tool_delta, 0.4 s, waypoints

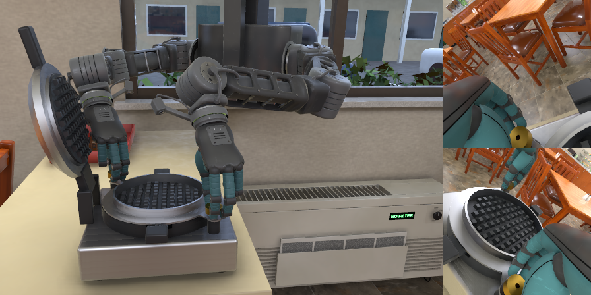R -214 295 771, 0 100 -1, 49 0 -87, 26, tips 15 25 125, 23 65 126, 6 66 125, -10 40 66. L -7 294 614, 1 100 0, -38 0 92, 26, tips 15 -25 124, 24 -66 126, 6 -66 125, -10 -41 66. Base. Camera 1261, 1 29 96, 100 -2 0

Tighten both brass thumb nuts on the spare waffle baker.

R499500500500500511482t502524492i499491497m500491496r500500497 L500500500500501510481t502477493i498511497m500509497r500500497 B500500500
